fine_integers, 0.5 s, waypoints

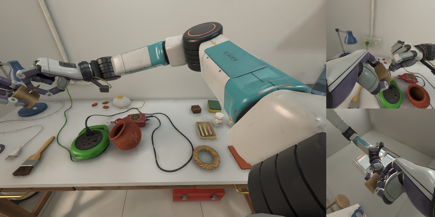R 623 -37 1037, 26 81 -53, -3 55 83, 0, tips 17 36 104, 20 56 103, 7 33 70, -8 29 64, -17 31 57. L 626 -18 1024, -23 -68 -70, -94 34 -2, 39, tips 15 -18 122, 21 -73 123, 4 -72 123, -12 -65 119, -28 -67 108. Camera 139 -63 1202, 57 -59 -57, -72 -70 0
62263,-3651,103729,1371,25469,13694,0,1711,3620,10419,2012,5594,10345,660,3261,7017,-775,2894,6423,-1709,3082,5669,62586,-1803,102415,13914,-19923,6100,3895,1512,-1809,12219,2131,-7255,12322,418,-7155,12296,-1215,-6484,11939,-2781,-6694,10775

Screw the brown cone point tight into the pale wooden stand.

62373,-3431,103722,1369,25482,13704,0,1712,3517,10425,2034,5700,10353,658,3269,7018,-768,2910,6407,-1660,3082,5742,62691,-1768,102418,13960,-19898,6121,2407,1969,-5616,10817,2061,-4878,11726,454,-5862,11869,-1217,-6477,11941,-2777,-6633,10758
